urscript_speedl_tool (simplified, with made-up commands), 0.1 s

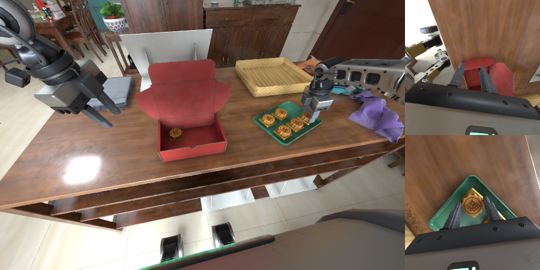R 472 407 450, 26 96 -1, -5 0 -100, 48. L -242 242 263, 15 98 12, 16 -14 98, 34. Base. Head -12 50. Camera 438, 0 77 64, 100 0 0

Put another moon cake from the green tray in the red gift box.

right: speedl(in_tool([0.016, 0.000, -0.099, 0.00, 0.00, 0.00]), a=5)
right: rq_move(157)
left: speedl(in_tool([0.000, 0.000, 0.000, 0.00, 0.00, 0.00]), a=5)
left: rq_move(176)
set_base([0.000, 0.000, 0.00])
set_head([0.00, 0.00])
